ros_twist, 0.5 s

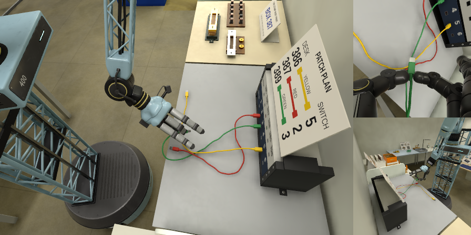R 580 -114 957, 60 -28 -75, 44 -66 60, 6, tips 0 -17 159, 30 95 176, 0 12 160, -30 103 173. Camera 586 -493 1625, -2 55 -83, 99 -11 -9

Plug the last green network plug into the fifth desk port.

twist: {linear: {x: 0.185, y: -0.069, z: 0.047}, angular: {x: 0.72, y: -0.39, z: -0.73}}
gripper: {position: 0.000}
thumb: {thumb_x: 0.000, thumb_y: 0.000, thumb_z: 0.000}
index: {index_x: 0.000, index_y: 0.000, index_z: 0.000}
middle: {middle_x: 0.000, middle_y: 0.000, middle_z: 0.000}
ring: {ring_x: 0.000, ring_y: 0.000, ring_z: 0.000}
